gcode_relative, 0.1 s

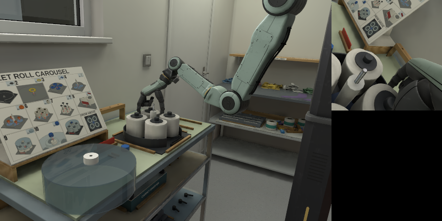R 617 22 988, -1 0 -100, 78 62 0, 66, tips 20 -3 149, 20 112 150, 8 52 90, -13 49 80. Base. Camera -119 988 1342, 53 -80 -27, -82 -56 5

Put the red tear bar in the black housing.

G91 G1 X0.0 Y0.0 Z0.0 A0.0 B0.0 C0.0 S50.5
M100 (thumb) 0.0 4.3 0.4
M100 (index) 0.0 -3.0 0.8
M100 (middle) 0.2 -0.6 -2.0
M100 (ring) 0.0 0.0 -2.6
